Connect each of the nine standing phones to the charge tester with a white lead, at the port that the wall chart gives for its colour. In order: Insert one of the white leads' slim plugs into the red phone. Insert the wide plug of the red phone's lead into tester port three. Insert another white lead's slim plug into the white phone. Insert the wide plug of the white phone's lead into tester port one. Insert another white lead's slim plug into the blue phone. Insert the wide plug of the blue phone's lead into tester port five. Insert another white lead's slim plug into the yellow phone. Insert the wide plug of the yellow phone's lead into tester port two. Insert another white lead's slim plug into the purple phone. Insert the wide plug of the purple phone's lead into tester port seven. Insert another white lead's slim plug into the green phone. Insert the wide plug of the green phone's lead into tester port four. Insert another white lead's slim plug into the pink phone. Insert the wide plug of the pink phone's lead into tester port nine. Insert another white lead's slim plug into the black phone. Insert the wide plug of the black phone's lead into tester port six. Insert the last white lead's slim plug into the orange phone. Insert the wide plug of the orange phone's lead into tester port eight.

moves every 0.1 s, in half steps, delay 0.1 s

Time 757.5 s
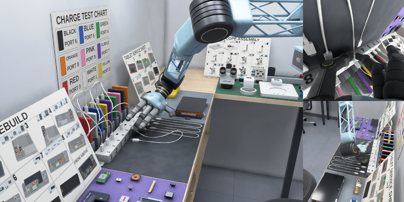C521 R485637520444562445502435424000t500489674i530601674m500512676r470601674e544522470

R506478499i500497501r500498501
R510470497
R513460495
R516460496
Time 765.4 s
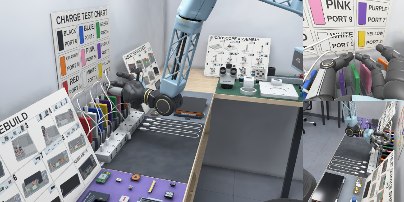C521 R458593531415493552552509585000t500490674i530573678m500513676r470573679e548488481

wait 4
R499510503501486497500
R500520504503470494500
R502524508502464492500
R501524506501466493500
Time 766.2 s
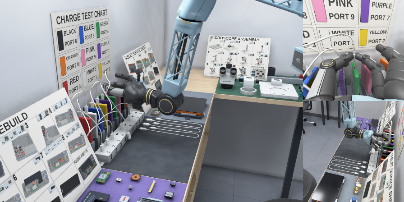C521 R457595531410494543543507590000t500490674i530573678m500513676r470573679e548488482

R502516503502478495500
hold
hold
hold
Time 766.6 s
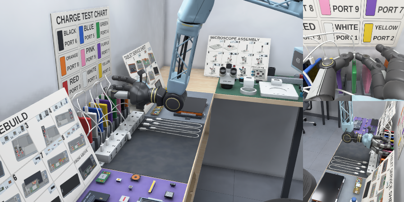C521 R457598532404498528528504596000t500490674i530573678m500513676r470572679e547490486

hold
R499498498500506500500
R501498497502514499500
R502498496501520497500
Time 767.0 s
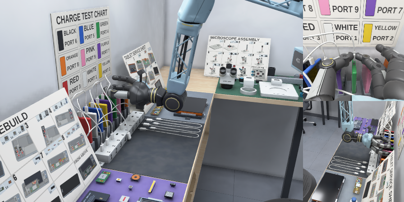C521 R457598532405498531531504595000t500490674i530573678m500513676r470572679e547490486

R502496496501520497500e506492478
hold
R501500497500504500500
R501500502500502500500
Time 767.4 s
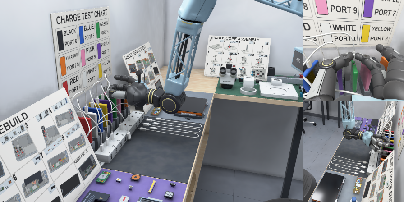C521 R458598531409499541541503591000t500490674i530573678m500513676r470572679e548488482

R500500500
hold
hold
hold
R501504502500488500500
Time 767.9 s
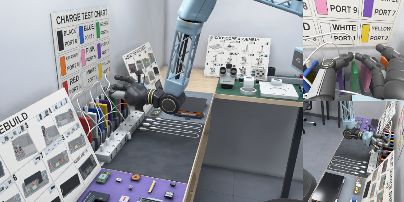C521 R458598531409499542541503591000t500490674i530573678m500513676r470572679e548488482

R502510503500476500500
R503512505500480500500
R501508502
R499502498
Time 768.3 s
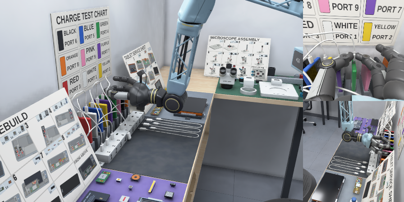C521 R458599532405499531531503595000t500490674i530573678m500513676r470572679e547490484

hold
hold
R500500500
hold
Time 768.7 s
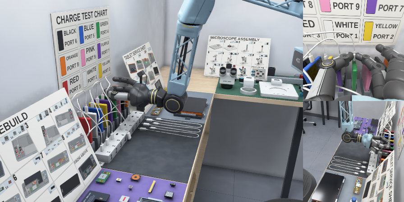C521 R458600531405499530530503595000t500490674i530573678m500513676r470572679e547491485

hold
R499502503
R498504504
R495504503
R497504502
hold
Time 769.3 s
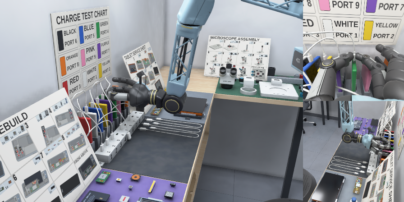C521 R457600532405498530530503595000t500490674i530573678m500513676r470572679e546491485

R498502501
R498502501
hold
R500502500
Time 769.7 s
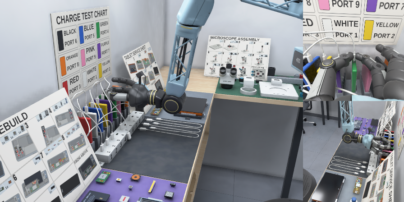C521 R457601532405498530530503595000t500490674i530573678m500513676r470572679e546492485

R500504500
R502506499
R503506501
hold
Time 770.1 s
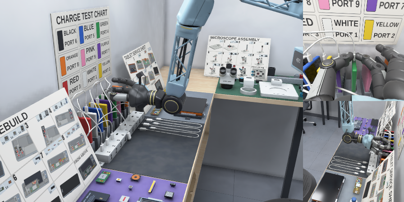C521 R457601532405498530530503595000t500490674i530573678m500513676r470572679e546492485

hold
R502506499
hold
hold
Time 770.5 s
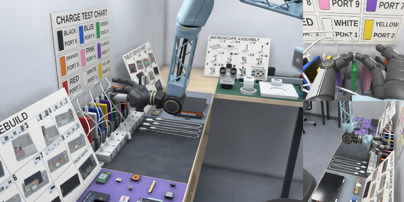C521 R457601532405498530530503595000t500490674i530573678m500513676r470572679e546492485

R500508500
R500512500
R502516499
R502516499
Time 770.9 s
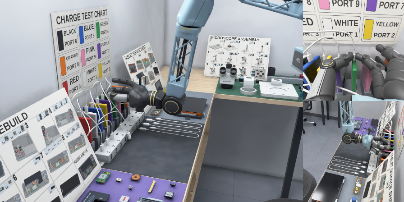C521 R457601532405498530530503595000t500490674i530573678m500513676r470572679e546493485

R500516500
hold
R503510501
hold
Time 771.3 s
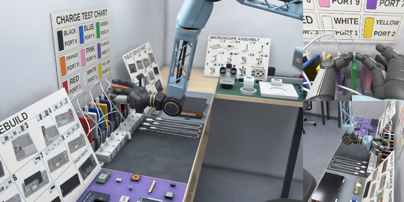C521 R457603532405498530530503595000t500490674i530573678m500513676r470572679e546494485

hold
R500506500e501500493
R500500500
hold
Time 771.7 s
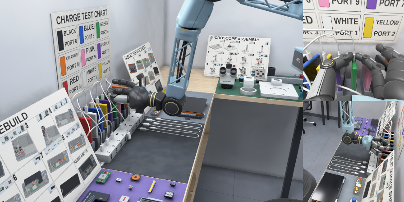C521 R457602532405498530530503595000t500490674i530573678m500513676r470572679e546494485

hold
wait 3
Rt500493500m500507499
Rt500489500m500506499r500501499
Rt500488499m500506499
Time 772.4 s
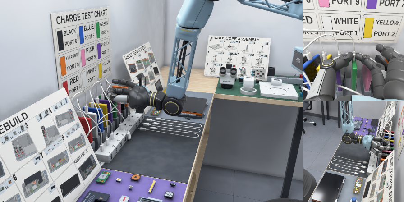C521 R457602532405498530530503595001t500489674i530573678m500513676r470572679e546494485

Rt500488500m500508500
Rt500494500m500503501r500502499
Rt500502501m500500501r500503499
Rt500512500r500504499
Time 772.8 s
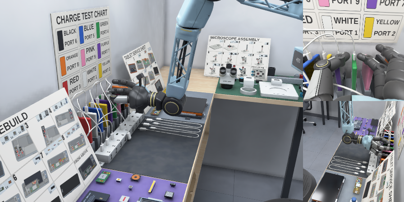C521 R457603532405499530530503595021t500477673i530573678m500521676r470572678e546494485

Rt500511501m500497500r500505500
Rt500509500r500505500
Rt500506500m500499500
Rt500506500r500503500
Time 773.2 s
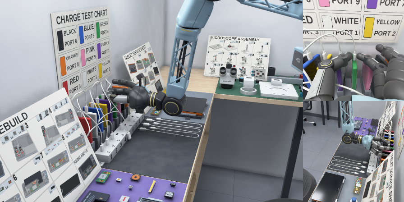C521 R457603532405499530530503595009t500487674i530573678m500519676r470574678e546494485

Rr500501499
Rr500499499
Rr500498499
R506498499m500499500r500498499
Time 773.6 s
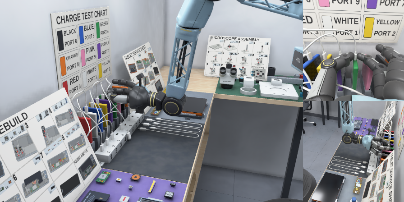C521 R457603532405499531530503595005t500491675i530573678m500519676r470573678e546494485

R514498497m500498500
R527496491r500501499
R540496489m500497500r500502500
R551492485r500504501
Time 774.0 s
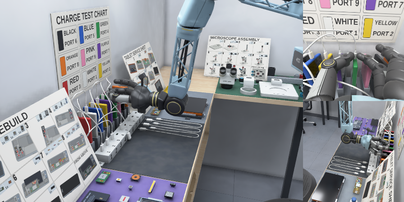C521 R460602531405499531530503595004t500492675i530573678m500518677r470570677e546492484

R559490483m500500501r500502501e508484482
R549490486m500501501e507488480
R524494493m500502501r500499500e503496489
R504500500r500499500
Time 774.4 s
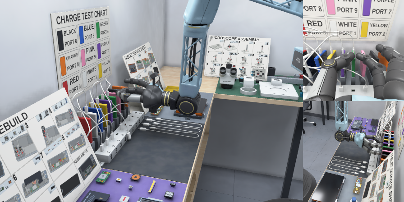C521 R471600528405499530530503595002t500492675i530573678m500517677r470574678e548489481

hold
hold
hold
hold
R539500487498500492500t500488501i500552479m500499500r500552479
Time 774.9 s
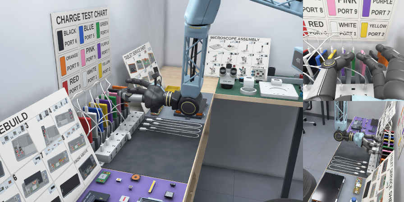C521 R472600528405499530530503595003t500492675i530573678m500518678r470573678e548489481

R579500476497500486500t500485501i500547483m500503500r500547482
R597502468497498486500t500483501i500541479m500506500r500541479
R593510466499498489500i500512490r500511491e511484475
R588518464500498491500r500505496e507500471
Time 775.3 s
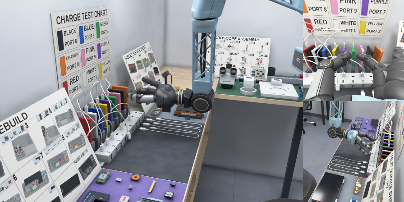C521 R485601523405507530530502595017t500480675i530619662m500520678r470618663e550483479

R588522464498498492500i500505496r500505496e502508471
R585530463497498486500r500505496
R579538465495498480500
R560538473494498473500i500504496r500502498
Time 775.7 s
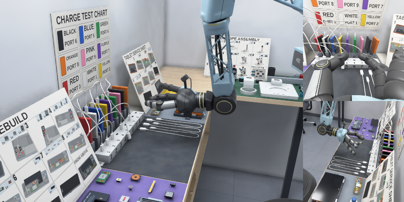C521 R504606516405515528529501596027t500474676i530621660m500524678r470623659e551484473

R542534481492498470500
R524528489490498466500
R514524492491498464500i500504496
R505520497491498464500
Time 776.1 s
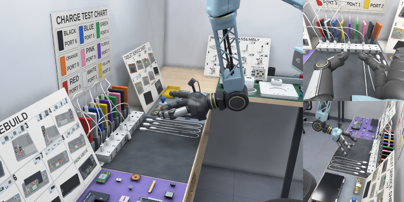C521 R514614511410536526528501596027t500474676i530622660m500524678r470624657e554478474

R500516500491500468500e527436524
R497508499494500478500
hold
hold
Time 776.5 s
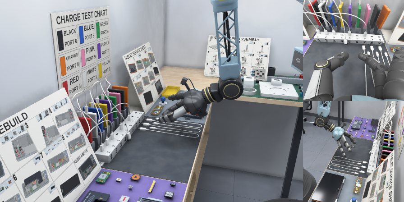C521 R515618511420555523527500596027t500474676i530622660m500524678r470624657e558466478

hold
hold
R489508476
R477516451
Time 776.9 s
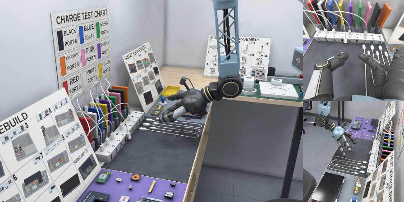C521 R515618510420556523527500596027t500474676i530622660m500524678r470624657e559465479

R472520438
R475518443e503516457
R485512465
hold
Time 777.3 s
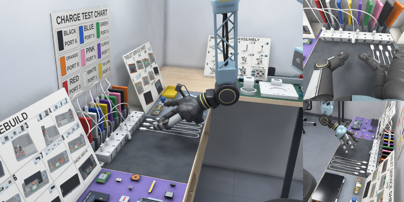C521 R510621499420556523527500596027t500474676i530622660m500524678r470625657e559468471

hold
hold
hold
R475500509
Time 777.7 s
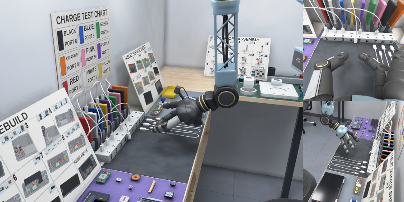C521 R509622498420556523527500596027t500474676i530622660m500524678r470625657e559469470

R450498521
R440498527
R440498527
R440498525e495502519
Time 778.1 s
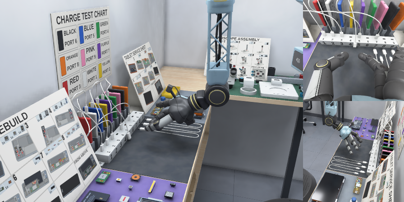C521 R501622501420556523527500596027t500474676i530622660m500524678r470625657e558468474

R441498526e494504517
R442498524e493504520
R446498522e493506520
R465500515e495504512
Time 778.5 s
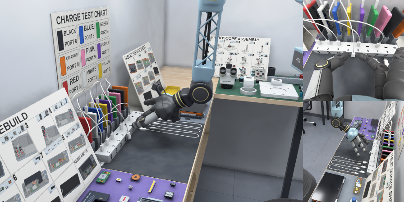C521 R488622506420556523527500596027t500474676i530622660m500524678r470625657e557469478

hold
hold
hold
hold
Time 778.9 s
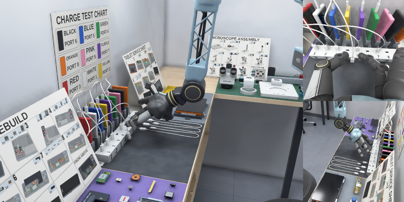C521 R483622508420556523527500596027t500474676i530622660m500524678r470625657e556470479

R482512505
R466524510
R471524510
R484510504
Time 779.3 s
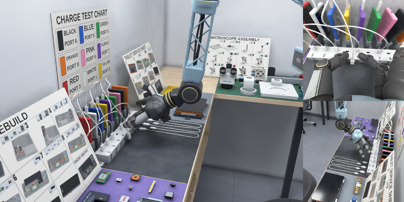C521 R480624509420556523527500596027t500474676i530622660m500524678r470625657e555473480

R496502500
hold
hold
hold
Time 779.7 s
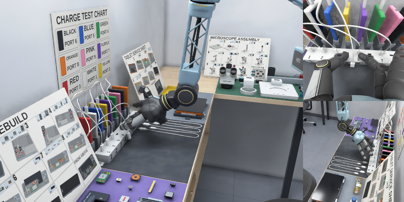C521 R477626510420556523527500596027t500474676i530622660m500524678r470625657e554474481

Rt500510500i500503497m500493501
Rt500514500m500492501
Rt500514499m500492500
Rm500490498
Rt500505499m500491498
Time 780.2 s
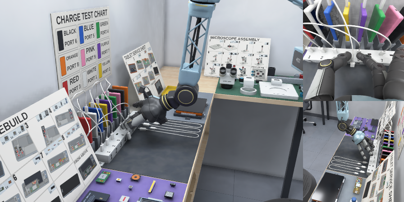C521 R477626510420556523527500596010t500484676i530621660m500518679r470625657e554474481

hold
hold
hold
hold
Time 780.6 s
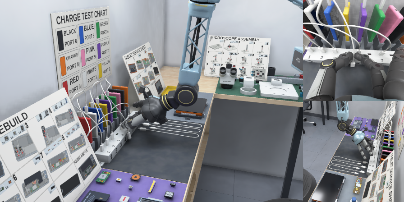C521 R477626510420556523527500596000t500488675i530621660m500511678r470625657e554474481

R508484498
R515472494
R521468488
R523476484
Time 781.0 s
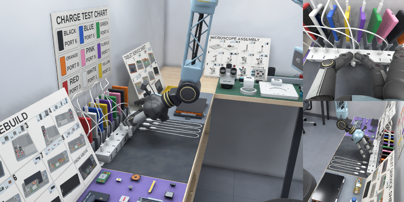C521 R480622509420556523527500596000t500488675i530621660m500511678r470625657e555471481

R524490482e511488482
R522502483e504502479
R513506490
hold
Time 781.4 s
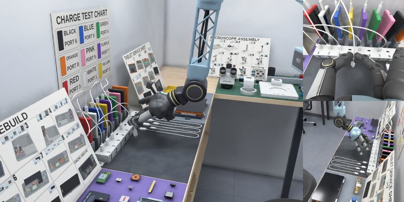C521 R484621505420556523527500596000t500488675i530621660m500511678r470625657e557468478

hold
R502500499
hold
hold
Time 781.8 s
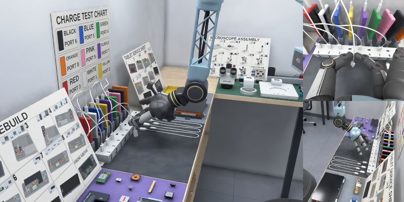C521 R485621505420556523527500596000t500488675i530621660m500511678r470625657e557469477

hold
hold
R504506507500494500500
R507512512500490500500
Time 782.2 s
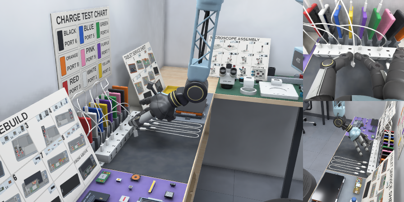C521 R485621505420556522527500596000t500488675i530621660m500511678r470625657e557469477

R509514516500488500500
R510514513500488500500
R507514508
R500512504
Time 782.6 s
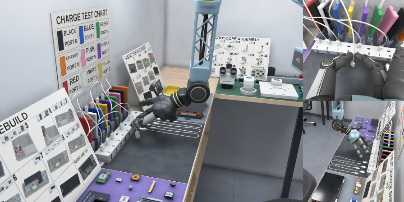C521 R487624508419556516519499598000t500488675i530621660m500511678r470625657e555471482

R492510502
R484508504
R481508506
R481510506
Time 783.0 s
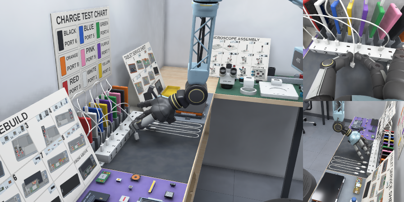C521 R484626509419556516519499598000t500488675i530621660m500511678r470625657e554473484

R482510505
R482512505
R481512506e494516501
R482512505e494514501
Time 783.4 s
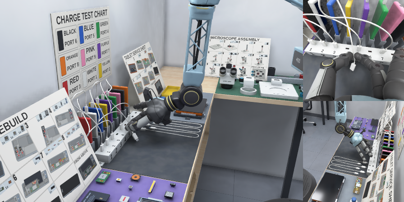C521 R480628510419556516519500598000t500488675i530621660m500511678r470625657e552476485

R490508503e496510500
Re498504501
hold
hold
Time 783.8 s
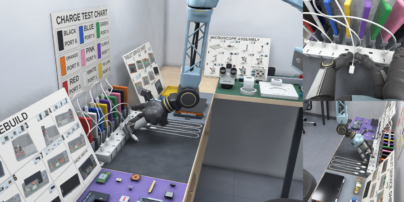C521 R478630510419556516519500598000t500488675i530621660m500511678r470625657e551478485

hold
Rt500494501i500503497m500504501
Rt500489501m500509501
Rt500484500m500514500
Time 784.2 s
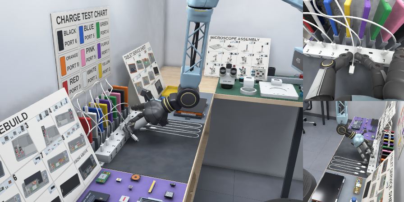C521 R478630510419556516519500598004t500486676i530621661m500513678r470625657e551478485

R503498501t500488500i500503497m500511500
R517492497t500494500m500506500
R533484493i500503497
R540484489500504500500i500503497
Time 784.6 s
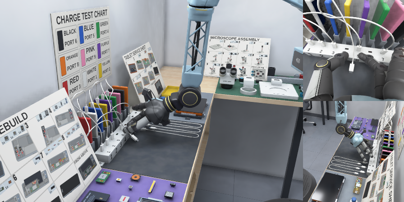C521 R481629510419556516519500598028t500473676i530619662m500524678r470625657e552477485

R539488487500506500500i500503497e510486476
R539492487500506500500i500503497e509490472
R539492487500508500500i500503497
R539492487500508500500
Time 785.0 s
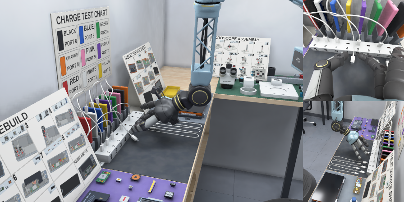C521 R489626508419556519523500597028t500473676i530617664m500524678r470625657e554473481

R536492487500508500500i500505496
R523494492
hold
Ri500505496
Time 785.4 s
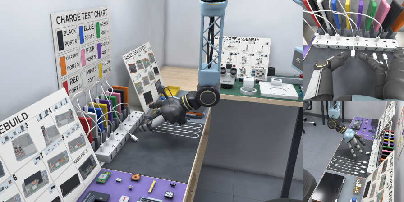C521 R496625506420556522527500596028t500473676i530619662m500524678r470625657e556471477

Ri500505496
hold
hold
R489508501498500488500t500501500m500499500
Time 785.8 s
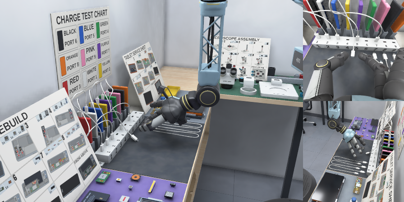C521 R495625506420556522527500596028t500473676i530624658m500524678r470625657e556471477

R480514505492500474500t500505499i500499501m500492498r500498501
R478514506491502468500t500502500i500500499m500498500r500500499
R481512506493500467500t500504499i500499500m500495499r500501500
R481510504493500467500t500509497i500496504m500488496r500497503
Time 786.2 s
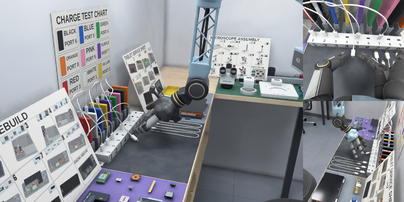C521 R492628506431570520528499596021t500476676i530623658m500520678r470623658e557467481

R481510506491500468500t500501500i500501499m500501500r500501500
R481510506490500466500
R482512505492500465500
R480512505493500467500
